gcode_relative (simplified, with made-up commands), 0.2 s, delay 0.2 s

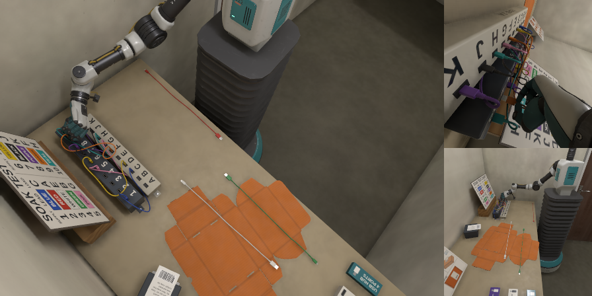R 676 -304 930, 93 -9 -36, 12 99 6, 0, tips 16 39 106, 19 52 108, 6 45 63, -10 43 57, -22 41 52. Base. Camera 799 367 2041, -38 -16 -91, -60 79 11

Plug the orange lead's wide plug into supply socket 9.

G91 G1 X2.5 Y-0.2 Z0.7 A-0.7 B1.5 C-0.8 S0.0
M100 (ring) 0.1 0.2 -1.0
